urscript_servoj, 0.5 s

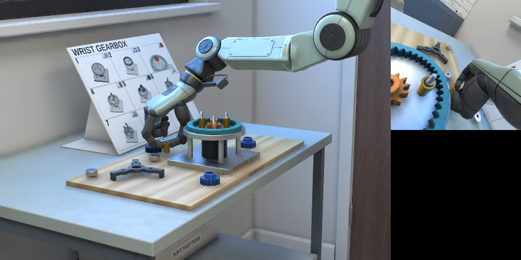R joints -3 14 72 36 -66 -65, 609 150 28, 3 5 -100, 52 85 6, 3, tips 23 38 128, 25 68 130, 8 52 84, -13 48 74. Torso joints 780. Camera -422 1288 451, 62 -75 -24, -78 -63 -2
servoj([-0.0479, 0.2526, 1.2511, 0.6336, -1.1457, -1.1425])
rq_move(249)
set_thumb([0.023, 0.038, 0.128])
set_index([0.025, 0.068, 0.130])
set_middle([0.008, 0.052, 0.084])
set_ring([-0.013, 0.048, 0.074])
set_torso([0.780])

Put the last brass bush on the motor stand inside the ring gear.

servoj([-0.0548, 0.1796, 1.6271, 0.5656, -1.3776, -0.9350])
rq_move(255)
set_thumb([0.023, 0.044, 0.126])
set_index([0.025, 0.062, 0.128])
set_middle([0.008, 0.052, 0.077])
set_ring([-0.013, 0.050, 0.070])
